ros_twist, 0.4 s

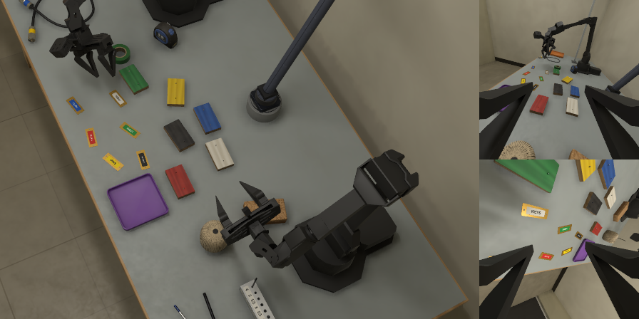R 403 -220 119, -10 65 -75, -48 63 61, 66. L 277 282 209, 6 -98 -16, -98 -9 17, 66. Camera 692 787 1603, -30 -36 -88, -88 46 11

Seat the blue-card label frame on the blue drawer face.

right_twist: {linear: {x: 0.150, y: 0.006, z: -0.118}, angular: {x: -0.40, y: -1.18, z: 1.78}}
right_gripper: {position: 0.066}
left_twist: {linear: {x: 0.000, y: 0.000, z: 0.000}, angular: {x: 0.00, y: 0.00, z: 0.00}}
left_gripper: {position: 0.066}
